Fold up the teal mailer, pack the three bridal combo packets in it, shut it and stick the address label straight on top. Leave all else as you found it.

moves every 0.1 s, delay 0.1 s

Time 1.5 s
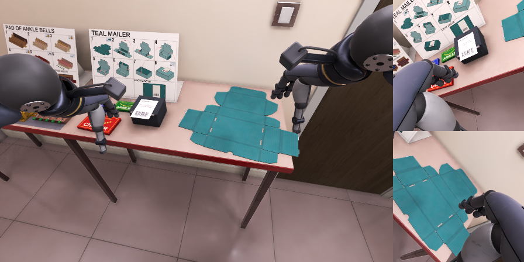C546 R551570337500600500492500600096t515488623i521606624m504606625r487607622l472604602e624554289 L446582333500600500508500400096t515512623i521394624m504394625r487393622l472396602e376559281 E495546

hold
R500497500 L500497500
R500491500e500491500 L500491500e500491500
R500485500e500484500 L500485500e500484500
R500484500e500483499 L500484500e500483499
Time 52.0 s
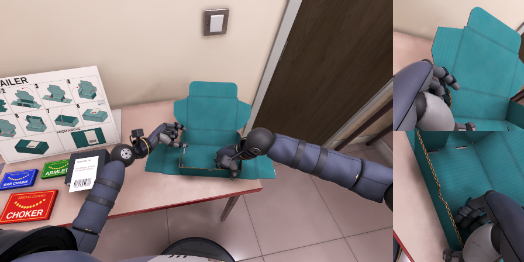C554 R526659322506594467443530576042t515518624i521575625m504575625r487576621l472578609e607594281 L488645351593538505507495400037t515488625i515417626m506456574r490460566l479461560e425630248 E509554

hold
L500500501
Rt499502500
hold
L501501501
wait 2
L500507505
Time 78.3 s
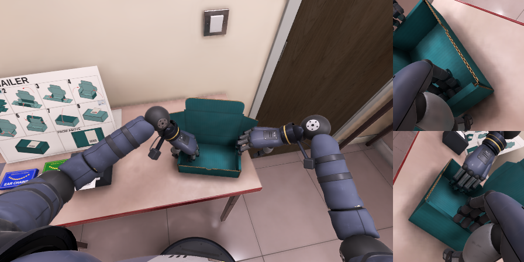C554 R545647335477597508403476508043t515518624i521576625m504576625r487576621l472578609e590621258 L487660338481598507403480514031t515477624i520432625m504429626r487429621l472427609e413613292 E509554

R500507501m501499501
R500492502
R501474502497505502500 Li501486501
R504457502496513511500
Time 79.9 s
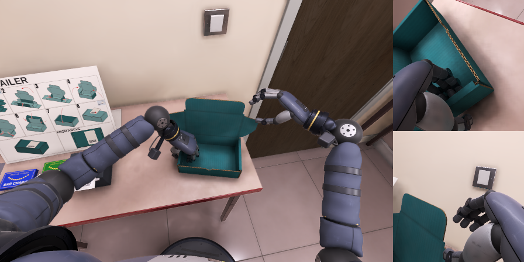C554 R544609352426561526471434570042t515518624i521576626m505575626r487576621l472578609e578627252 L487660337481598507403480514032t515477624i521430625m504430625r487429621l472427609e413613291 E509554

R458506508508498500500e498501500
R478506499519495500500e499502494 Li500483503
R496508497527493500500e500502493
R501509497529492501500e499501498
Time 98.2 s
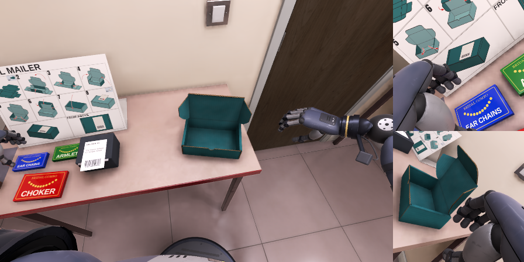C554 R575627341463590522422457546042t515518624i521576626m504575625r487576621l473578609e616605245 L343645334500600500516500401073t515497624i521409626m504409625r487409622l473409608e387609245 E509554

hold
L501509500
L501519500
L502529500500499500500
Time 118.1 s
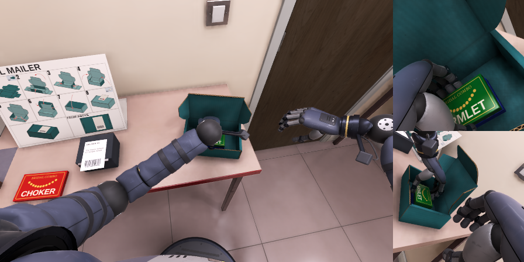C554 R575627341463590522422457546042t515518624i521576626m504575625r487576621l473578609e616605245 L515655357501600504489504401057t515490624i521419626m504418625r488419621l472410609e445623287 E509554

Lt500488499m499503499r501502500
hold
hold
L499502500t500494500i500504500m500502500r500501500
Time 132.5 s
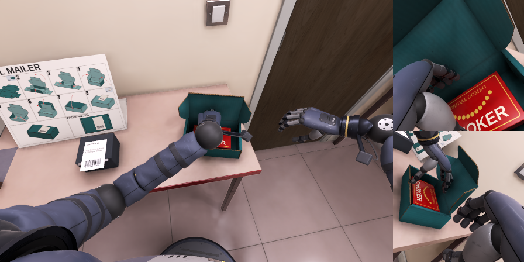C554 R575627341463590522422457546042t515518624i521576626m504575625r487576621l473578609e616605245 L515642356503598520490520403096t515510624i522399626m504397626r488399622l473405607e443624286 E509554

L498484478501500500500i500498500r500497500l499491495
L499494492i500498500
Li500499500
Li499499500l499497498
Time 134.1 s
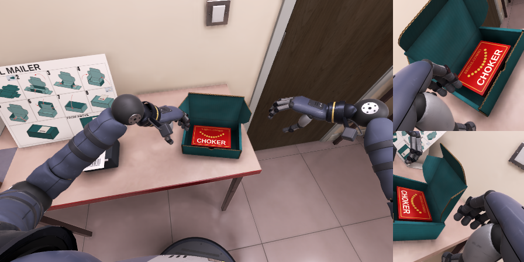C554 R567624352456589510431459559051t515513624i521580626m504580626r487581621l473583609e612606257 L482630344512599493432503426055t515488624i521417625m504417625r488417622l473417611e402612283 E509554

R482496525494503504500 L466485543503521479500t501475496i500512499m500505499
R482498525495503503500 L472485553506514475500t500502500i500501500m500501500l500503499
R481499525 L490489557506510478500i500497500l500499499
R481499524 L509492554504507483500
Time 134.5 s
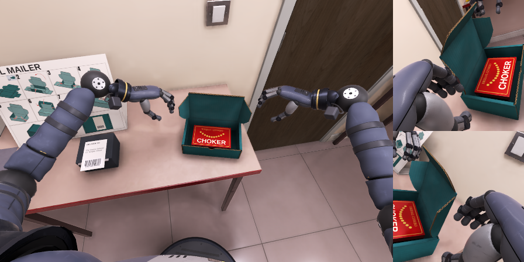C554 R560623362451587504435460565051t515513624i521580626m504580626r487581621l473583609e606605269 L471625360535593491419525446034t516473623i521425625m504421625r488419622l473418609e396604287 E509554

R485500519500500500500 L522495540502504491500
R490500513 L524498525
R494499505 L516500510501500500500
L505500502
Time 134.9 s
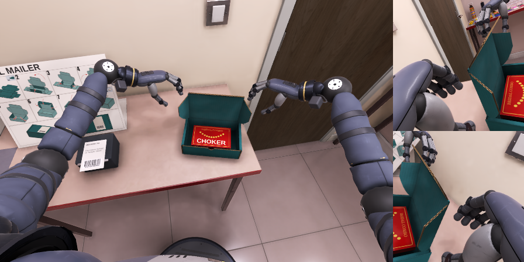C554 R553623370451587504435461566051t515513624i521580626m504580626r487581621l473583609e600603277 L479622378549587491421539453052t515487624i521420625m504420625r488419622l473417609e410604300 E509554

hold
hold
hold
hold
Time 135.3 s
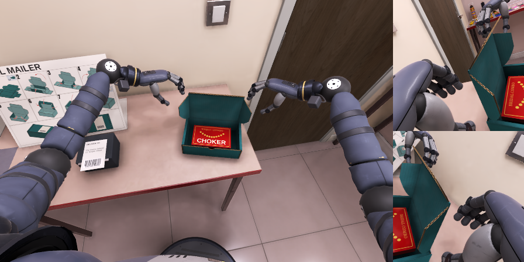C554 R553622370451587504436461566051t515513624i521580626m504580626r487581621l473583609e600603277 L479622379549587492421540453052t515487624i521420625m504420625r488419622l473417609e411604301 E509554

hold
R501499500
hold
hold
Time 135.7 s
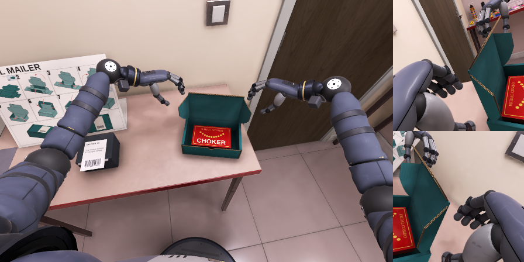C554 R553622371451587504436461566051t515513624i521580626m504580626r487581621l473583609e600603278 L479622379548587492421540453052t515487624i521420625m504420625r488419622l473417609e411604301 E509554

hold
R489500500500503500500 L510500496500497500500
R478500499500507500500 L519500493499493500500
R473500496499510501500 L523500490499488500500
R475500495499512501500 L522499490500486500500
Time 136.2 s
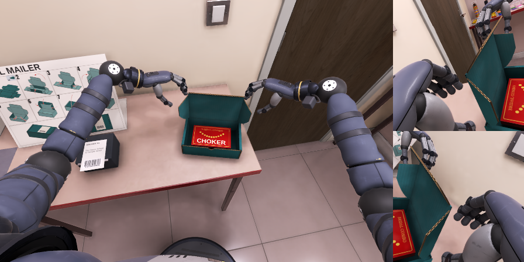C554 R549622371452587506439461569051t515513624i521580626m504580626r487581621l473583609e599605276 L483622377549587493423539449052t515487624i521420625m504420625r488419622l473417609e411606299 E509554

R479500496500509501500 L520500491500488499500
R483499499501505501500 L517500494500492499500
R486500500 L514500495501495498500
R488501497503500501500 L512501494502498497500t500499500
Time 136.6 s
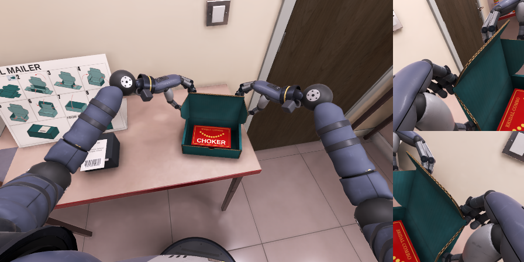C554 R540622370452587512449460576053t514512624i521580626m504580626r487581621l473583609e597609273 L491622375550587501433539437053t515488624i521420625m504420625r488419622l473417609e411610295 E509554

R492503490506499503500t501502500 L506502489505500496500
R496504484509498505500 L501504483508502494500i501500500
R498506480512495507500t501503500 L498506480510505491500t501498500
R498509479514492508500 L498509479512508490500t501497500
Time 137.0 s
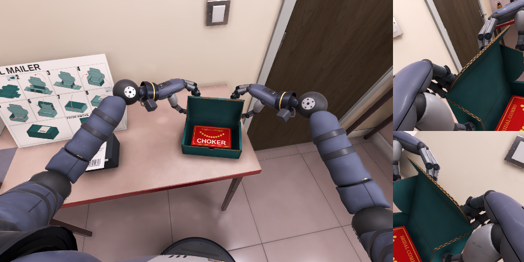C554 R536623366448583518449453572053t514512624i521580626m504580626r487581621l473583609e597612267 L494623370555583508436547440053t514488624i521420625m504420625r488419622l473417609e410613288 E509554

R499511480514489508500t502502500 L498512480513510490500
R499514481514488507500 L497514481512512490500
R499517482514485506500 L497517482512515491500t501498501
R500519483514484505500 L498519483513517492500
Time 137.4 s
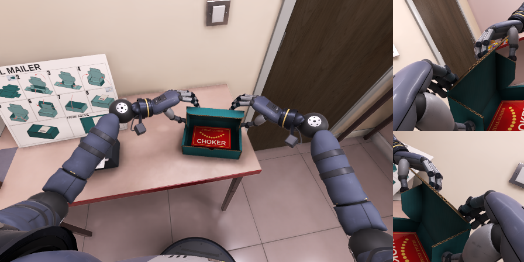C554 R536627358436573526447434553052t515514624i521580626m504580626r487581621l473583609e594619258 L493627362568573513437566458052t515486624i521419625m504420625r488419622l473417609e411619278 E509554

R501518486513484504500 L497518487512516493500i500502500
R501516490510485503500 L497516490510514495500
R501509495506490501500 L498509495506509498500t501500500
L499503498502504500500i500502500
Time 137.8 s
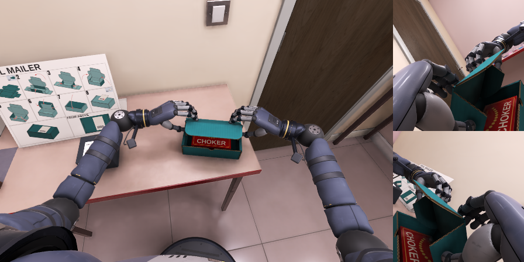C554 R535634352426564523442423527052t516514624i521581626m504580626r487581621l473583609e588621259 L493633356577563508438577485051t515485625i521419625m504420625r488419622l473417609e417622277 E509554

Ri499499499
Rt499500500 Li500503500
Lt500500499
Ri500499500
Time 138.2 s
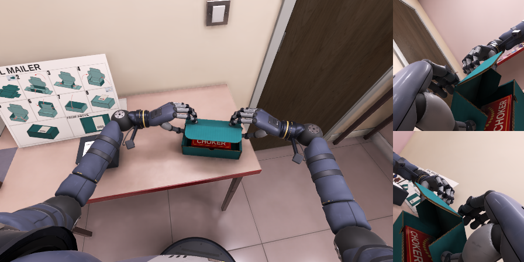C554 R536634351426563522441423523052t516514624i520580625m504580626r487581621l473583609e588620261 L492634355577563507438578488052t516486625i521419625m504420625r488419622l473417609e417622278 E509554

R499500500 Lt500500499
Ri501500501
hold
R499500500
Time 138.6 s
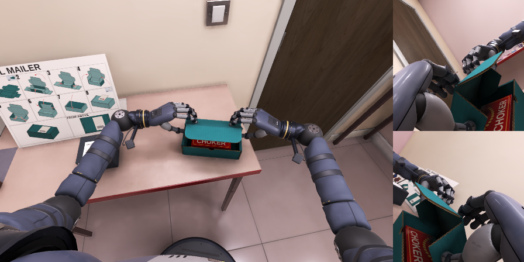C554 R535634351426563522441423524052t515513624i521580625m504580626r487581621l473583609e588620260 L492634355577563507438577488052t515487624i521419625m504420625r488419622l473417609e417622278 E509554

hold
hold
R504490498498504498500t499501501 Lt500499501
R508480495495509494500
R506476494491515489500
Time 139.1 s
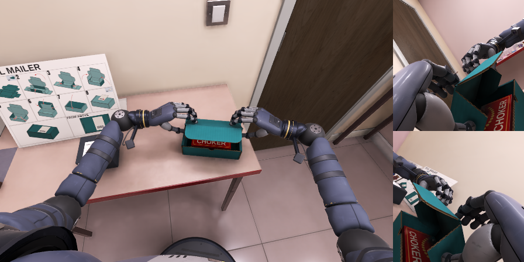C554 R537632351428566523440425528053t515512625i521580626m504580626r487581621l473583609e589621259 L492634355577563507438577488052t515487624i521419625m504420625r488419622l473417609e417622278 E509554

R500479494487519485500t500501500 Li499503500
R496482495487521484500
R494484496487521484500t500500499 Li500503500
R492485497486521484500
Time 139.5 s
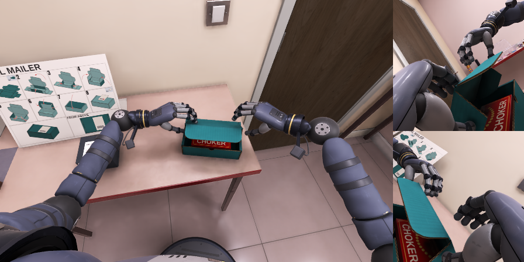C554 R538625349448581526437443552051t515514625i521580626m504580626r487581621l473583609e602616252 L492634355577563507438577488052t515487625i520420625m504420625r488419622l473417609e417622278 E509554

R492486498486522483500e495497520
R491488500486523483500t500499500e480503528
R488490501485524484500
R482494502483525486500
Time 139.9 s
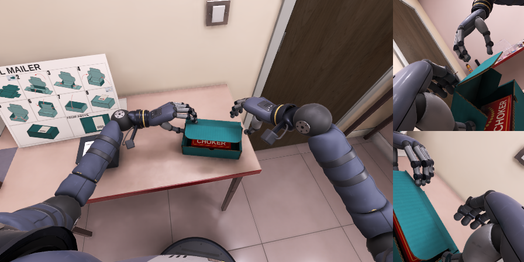C554 R535619347481596518450474583052t515514624i521580626m504580626r487581621l473583609e601613260 L492634355577563507438577488052t515487625i521420625m504420625r488419622l473417609e417622278 E509554

R475499503482525489500
R465506505482525492500
R457511506481524495500e451488544 Lt501499499
R453513506481524496500e458477544 Li501502500
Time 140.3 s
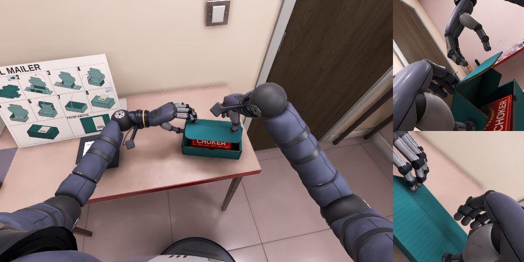C554 R523620348498600496482504598052t515513624i521580626m504580626r487581621l473583609e583613278 L492634355577563507438577488052t515487625i521420625m504420625r488419622l473417609e417622278 E509554

R457513506482524497500e463472541 L500500502500500501500
R472515502489516498500e480480525 L498498517502499508500i501503500
R489516499e500491509 L496497535505497517500t500499500
R500512498500501500500e507497500 L502502547507497524500i500502499
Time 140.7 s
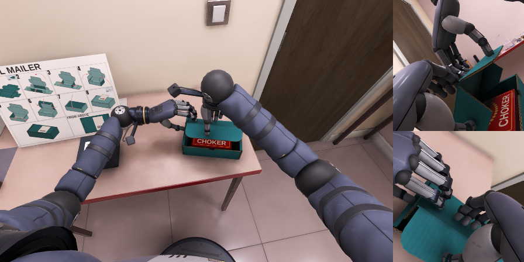C554 R508626349498597476509524597052t514513624i521580626m504580625r487581621l473583609e569604293 L492634360572569509432573489051t516486624i522421626m504420625r488419622l473417609e417621280 E509554

L510511548508498527500t499500501i499498500
L510528539507498523500
Rm499500500 L507543524506498516500
L503542507503499508500
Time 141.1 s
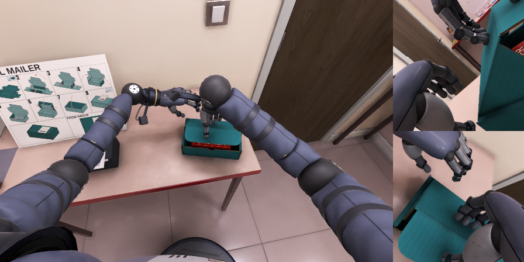C554 R508628348498597476510524597053t515512624i521580626m505580625r487581621l473583609e570603293 L493643378545588518412546493051t515486625i521420626m504420625r488419622l473417609e420612297 E509554

Rm499501500 L500531495501500503500
Rt501501500 L499517493
hold
Rt501501500
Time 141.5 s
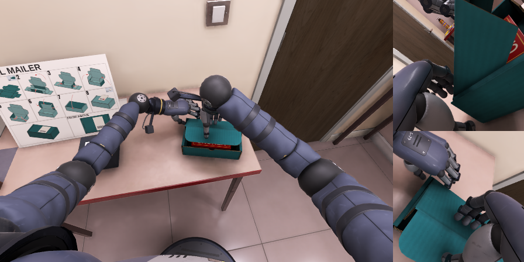C554 R508628348498597476509524597053t515513624i521580626m504581625r487581621l473583609e570603294 L493654378540589520410542493052t515486625i521420626m504420625r488419622l473417609e424613297 E509554

hold
R500501500501500500500t500502500 Li501500500
R500501500507500500500e508499499
R500502501513500499500m501499501e516497499
R500504501515500499500t501502500m501499500
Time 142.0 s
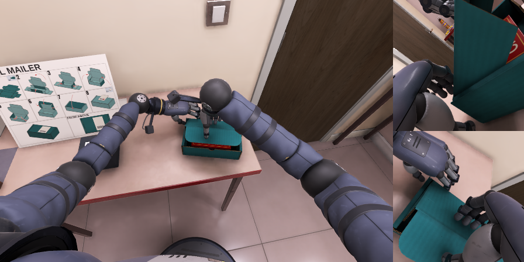C554 R508629349498598482510518598053t515513624i521580626m503581625r487581621l473583609e572603293 L493654378540589520410542493052t515486625i521420626m504420625r488419622l473417609e424613297 E509554

R500507502513500499500
R501509504511500499500
R501510505509500499500t501504500
R501512506506501499500
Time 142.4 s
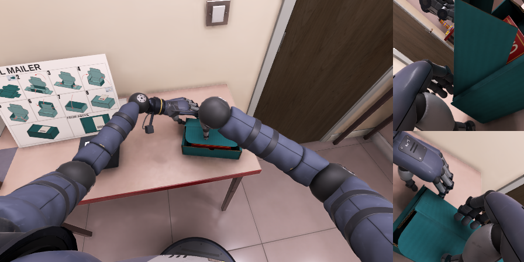C554 R508631351500600501509499600054t515511624i521580626m504580625r487581621l473583609e576604291 L493654378540589520410542493052t515486625i521420626m504420625r488419622l473417609e424613297 E509554

R501512506504501499500t501505500
R501512506503500500500t501506500
R501511505504500500500t501508500e504501497
R501511503506500499500e504503495 Li501500499
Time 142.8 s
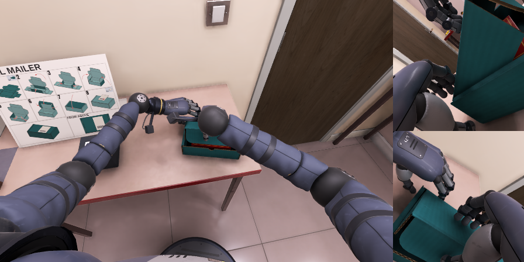C554 R508635352501600506510494599056t515509624i521580626m504580625r487581621l473583609e577606289 L493654378540589520410542493052t515486625i521420626m504420625r488419622l473417609e424613297 E509554

R501511500509500499500t501509499e502510489
R500512496513500499500t502510499e503515483
R500512493516501498500t502510499e505514482 Li501499500
R500511491517501498500t502509500
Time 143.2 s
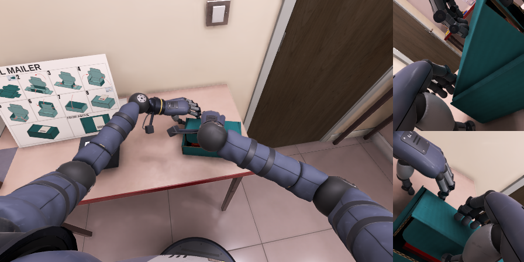C554 R508639352502598521509479597053t515512624i521580626m504580625r487581621l473583609e578609285 L493654378540589520410542493051t515486625i521420625m504420625r488419622l473417609e424613297 E509554

R500510491515500499500t501508500 Li501499501
R499508494510500499500
hold
R500502500501500500500t500503500m499499500
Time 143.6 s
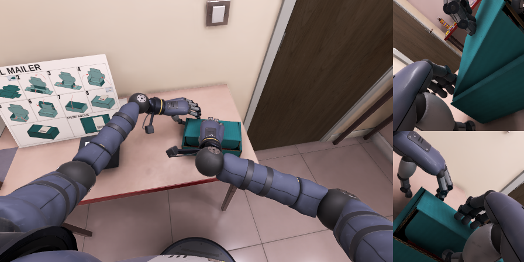C554 R508642349504593537509463592050t516516624i521581626m504581625r487581621l473583609e580613279 L493654378540589520410542493052t515486625i521419625m504420625r488419622l473417609e424613297 E509554

R500501501i499498499m499498500
R500501501499500500500t501502500
R501498500489500501500t501502501m500498500
R501496499478500502500t501501501 L500501499
